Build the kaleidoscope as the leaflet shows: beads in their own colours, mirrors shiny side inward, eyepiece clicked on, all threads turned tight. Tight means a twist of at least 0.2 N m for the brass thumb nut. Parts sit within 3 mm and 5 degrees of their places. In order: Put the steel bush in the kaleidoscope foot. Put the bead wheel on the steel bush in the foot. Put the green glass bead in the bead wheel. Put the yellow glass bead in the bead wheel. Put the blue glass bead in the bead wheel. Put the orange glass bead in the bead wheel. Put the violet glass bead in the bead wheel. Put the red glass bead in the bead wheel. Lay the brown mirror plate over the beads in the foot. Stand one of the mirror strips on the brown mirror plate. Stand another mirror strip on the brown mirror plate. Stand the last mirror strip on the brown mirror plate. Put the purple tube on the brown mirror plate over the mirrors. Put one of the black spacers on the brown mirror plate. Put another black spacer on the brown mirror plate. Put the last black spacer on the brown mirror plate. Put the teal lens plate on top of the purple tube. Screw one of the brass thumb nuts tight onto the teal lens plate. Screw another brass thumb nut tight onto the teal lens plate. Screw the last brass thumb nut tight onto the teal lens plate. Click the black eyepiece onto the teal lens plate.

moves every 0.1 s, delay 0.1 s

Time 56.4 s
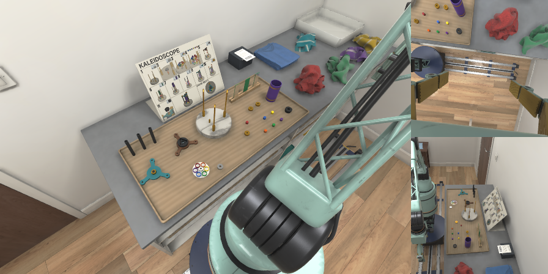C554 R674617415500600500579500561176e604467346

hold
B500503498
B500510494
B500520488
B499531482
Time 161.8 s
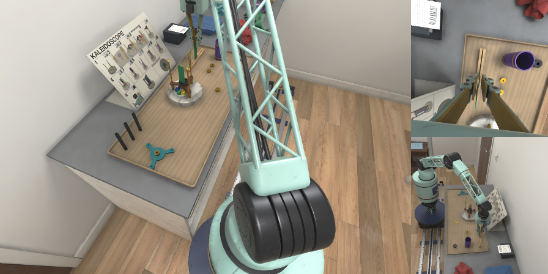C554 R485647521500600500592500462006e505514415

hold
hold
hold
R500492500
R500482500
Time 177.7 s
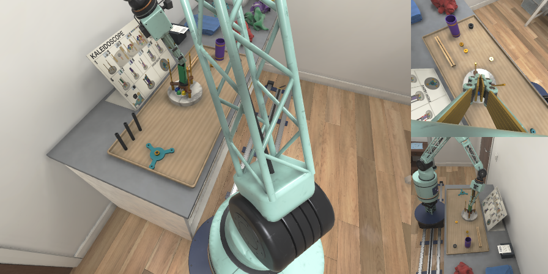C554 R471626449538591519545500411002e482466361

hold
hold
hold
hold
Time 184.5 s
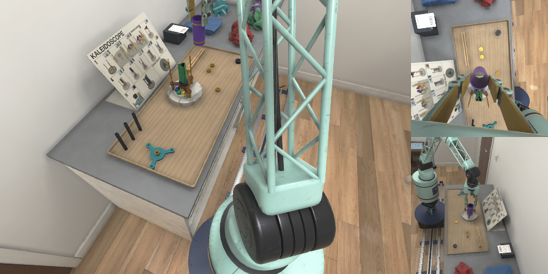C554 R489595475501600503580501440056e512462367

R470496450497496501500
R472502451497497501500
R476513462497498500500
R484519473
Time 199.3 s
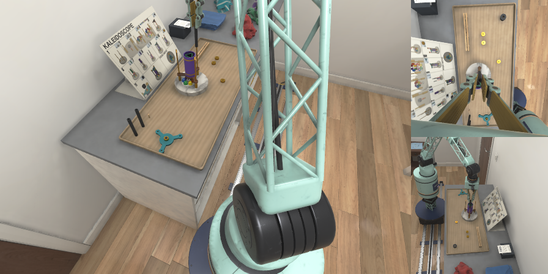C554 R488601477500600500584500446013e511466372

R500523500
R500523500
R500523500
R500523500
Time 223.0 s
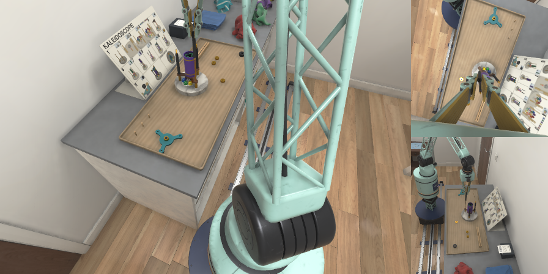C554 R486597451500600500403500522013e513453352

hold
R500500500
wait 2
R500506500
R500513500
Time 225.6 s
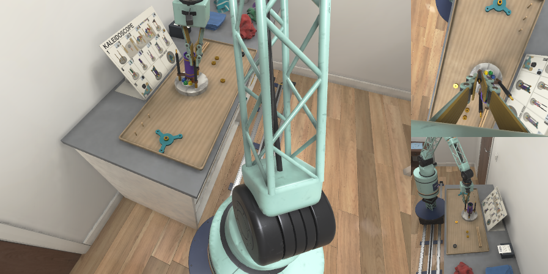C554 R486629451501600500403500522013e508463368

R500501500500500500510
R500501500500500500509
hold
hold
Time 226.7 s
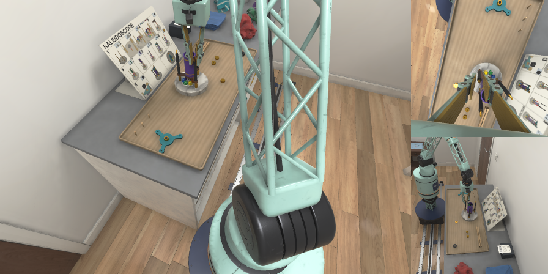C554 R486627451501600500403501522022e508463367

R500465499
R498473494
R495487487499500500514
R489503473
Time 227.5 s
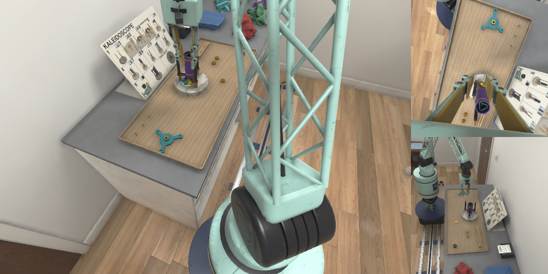C554 R479622432501600501403501523036e507454353

R480528447
R480529448
R480530449
R480531449
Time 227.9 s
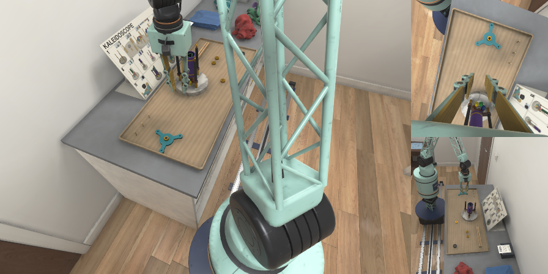C554 R470634408501600501403501522036e500453347

R480532449498501502500
R480534450
R482534452
R484533458
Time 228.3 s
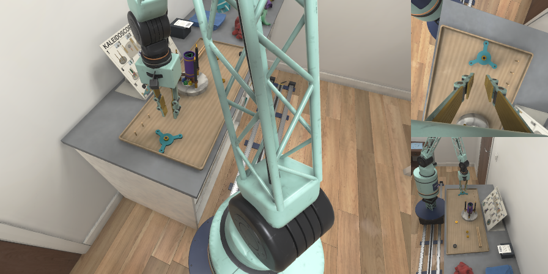C554 R461648387501600501403500523036e488455346

R487530466
R492524479
R496518490
R499511497
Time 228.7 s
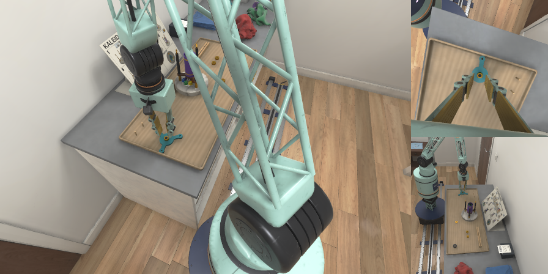C554 R456660374501600501403500523036e476461348

R499505500
hold
hold
R500501500500500500500
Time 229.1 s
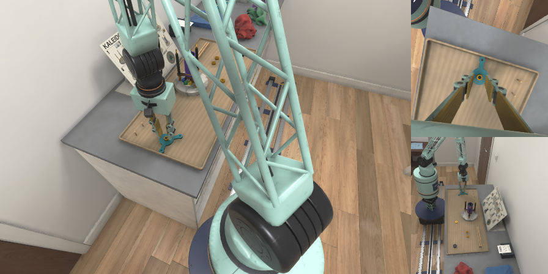C554 R456662374500600500403500523036e474463351

hold
hold
R500505501
R500510502
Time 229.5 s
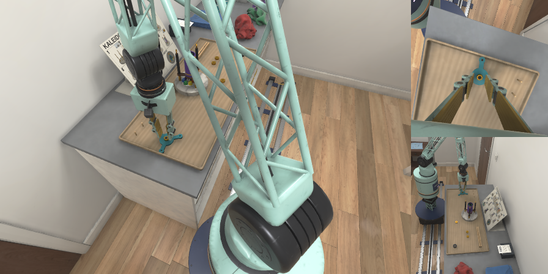C554 R456663374500600500403500523036e474463351

R499513502
R500510500
R500507500
R500503500
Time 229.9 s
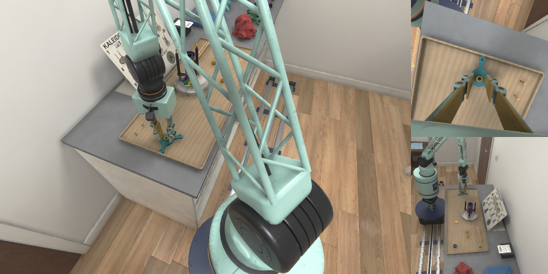C554 R456668374500600500403500523036e471467355

hold
R500500500
hold
R500500500500500500477
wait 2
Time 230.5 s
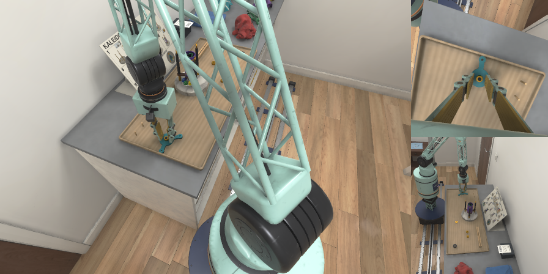C554 R456668374500600500403500523036e471468356

hold
hold
hold
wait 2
R500492500
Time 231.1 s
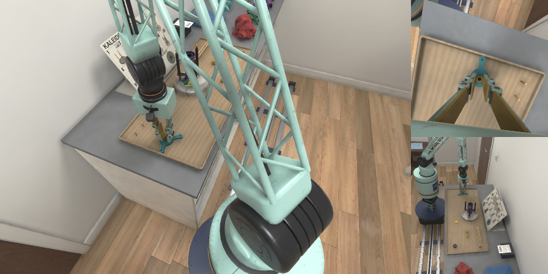C554 R456668374500600500403500523021e471468356

R500482501500501500500
R502466505500503500500
R503455513500507500500
R507449523499513500500
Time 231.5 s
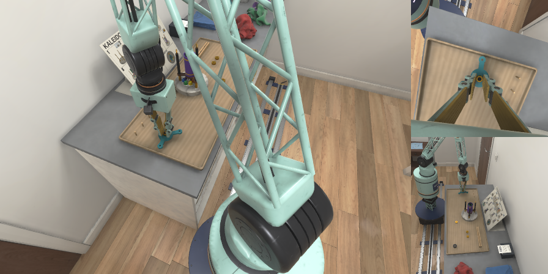C554 R457658376499600501404499527021e476462349

R509451534499519499500
R511455542499522499500
R512459546500524499500
R513463550501526499500
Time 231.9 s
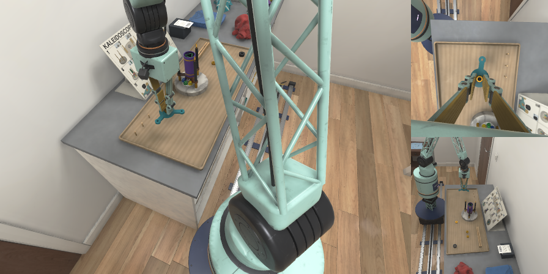C554 R460637391499600499415499553021e492451340

R513465552501527498500
R514469553501527498500
R514471555501527499500
R515474556501527499500
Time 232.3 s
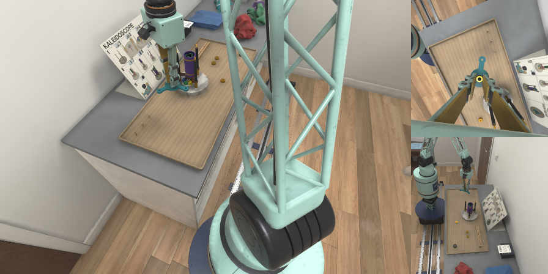C554 R466621413499600499442501582021e501450341

R515476557502527499500
R515479558502526499500
R515481559502525499500
R515486561501523499500
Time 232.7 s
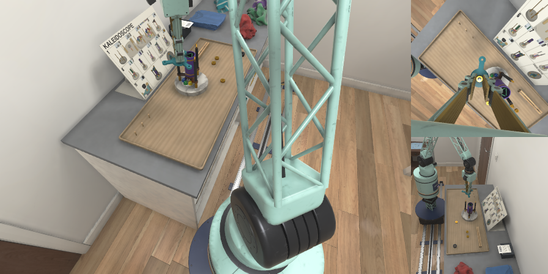C554 R472611438499600499479501598021e505453350

R516492559501520499500
R514503551502513499500
R510513540503506499500
R506518524
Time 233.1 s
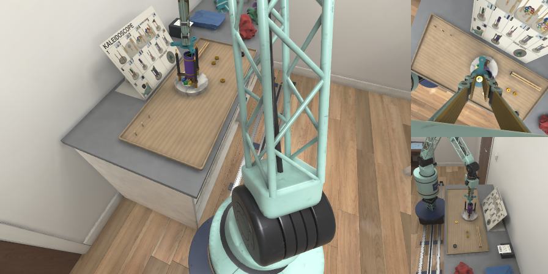C554 R478609460499600498503502600021e507461364

R502518509
R500513501502501500500
R499506499
hold
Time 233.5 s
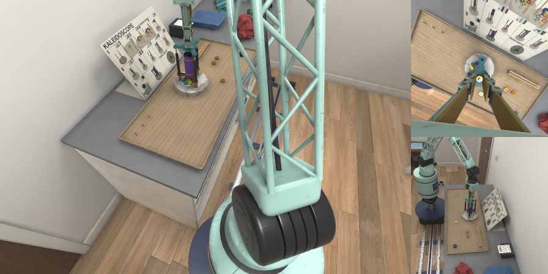C554 R480615465500600500505500600021e506465370

hold
hold
R501503500500499500500
R501506500
R500507500
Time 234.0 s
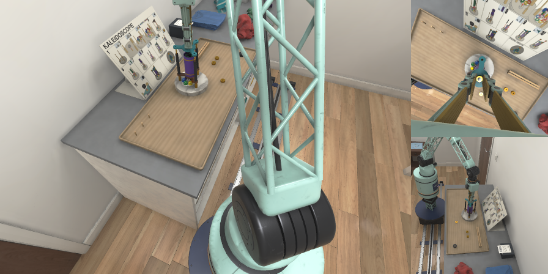C554 R480615465500600500504500600021e506465370

R500506500
R500506500
R500507500
R500507500
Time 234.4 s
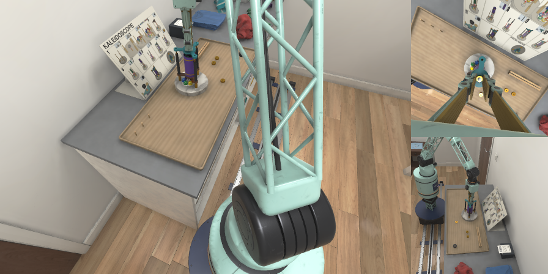C554 R480618465500600500504500600021e506466371

R500507500
R500507500
R500506500
R500505500
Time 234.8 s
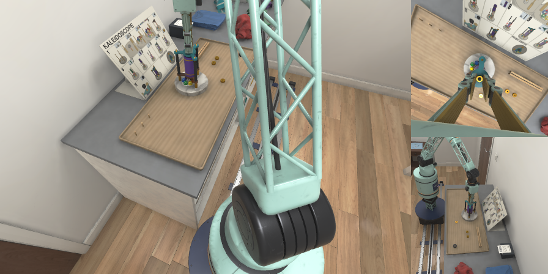C554 R480621465500600500504500600021e506467373

hold
R500501500
hold
hold
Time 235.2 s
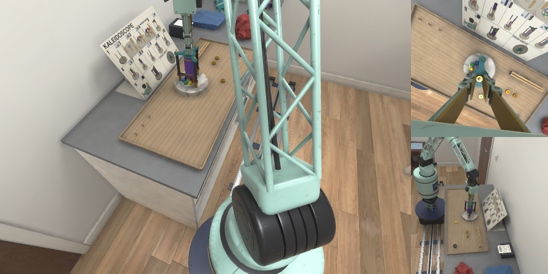C554 R480623465500600500504500600021e506467373

R500501500500500500510
R500501500500500500509
hold
hold
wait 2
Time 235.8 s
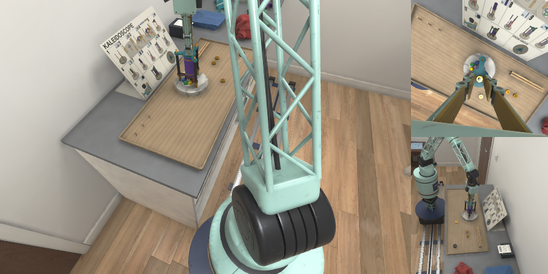C554 R480623465500600500504500600030e505468373

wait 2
R500493500
R501485500
R504478500500498500500
R509479501500494500510
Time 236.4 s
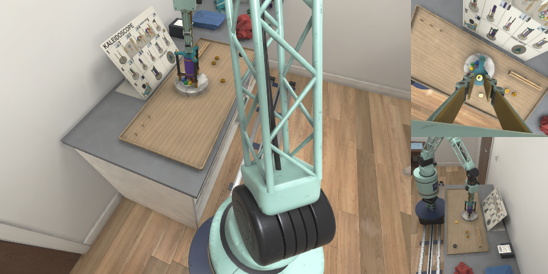C554 R480618465500600500503500600030e506466372

R522489503500485500500
R535501506499477500500
R545516508499472500500
R549525508500470500500
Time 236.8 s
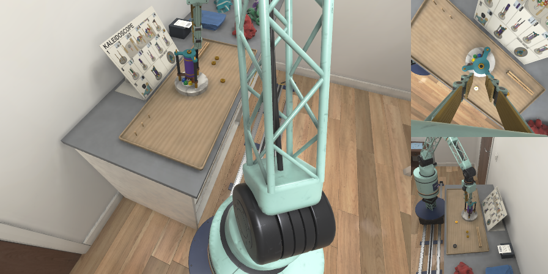C554 R491616467499600500477500597040e511464370

R548531507501472499500
R545537508501476499500
R539543507500481499500
R535546505501485498500
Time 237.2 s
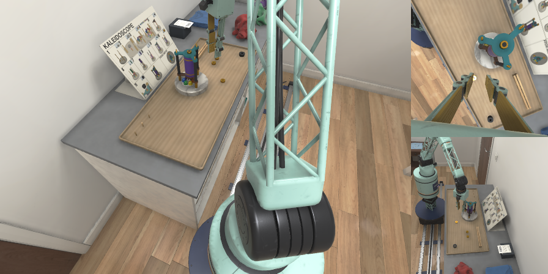C554 R511630470499600499441500581040e521469378

R526551504501491498500
R518553503
R510549502
R504539500502500499500
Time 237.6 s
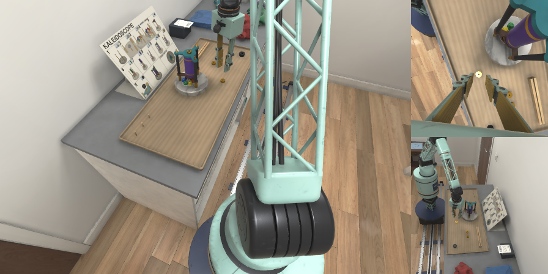C554 R522652471499600498432501574040e526480390

R500527500
R499518500
R499509500
R500504500
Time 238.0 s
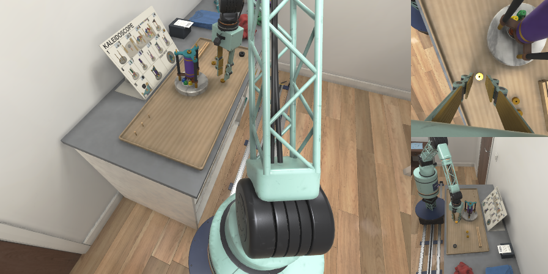C554 R522663471500600500432500573040e526486397

hold
hold
R500506499
R500512499
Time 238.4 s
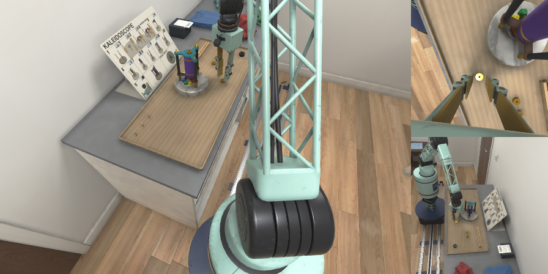C554 R522664472500600500432500573040e526487397

R500515500
R500512500
R500507500
R500504500
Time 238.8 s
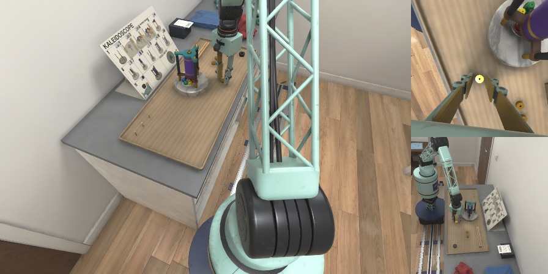C554 R522669471500600500432500573040e526490400

hold
hold
R500500500500500500477
hold
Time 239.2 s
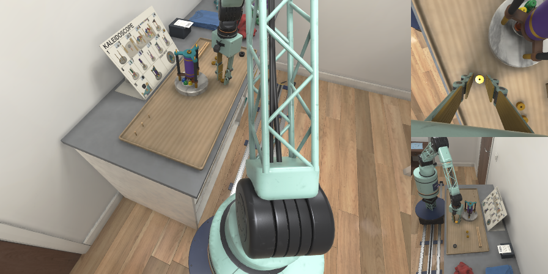C554 R522670471500600500432500573040e526490401

hold
hold
hold
hold
R500492500
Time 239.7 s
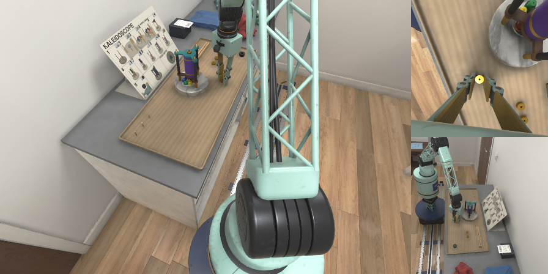C554 R522670471500600500432500573026e526490401

R499482500
R497467500500498500500
R494456501499495500500
R488447501499490500500
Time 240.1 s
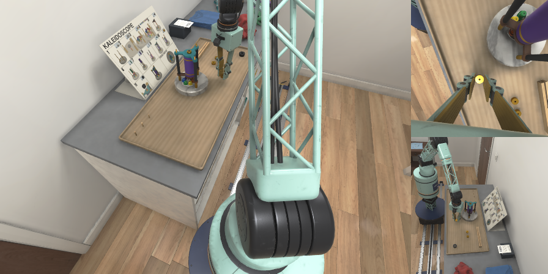C554 R521660471500600501431499572026e526486396

R481445503499485500500
R475446505499481500500
R471449506499477500500
R466452506499474500500
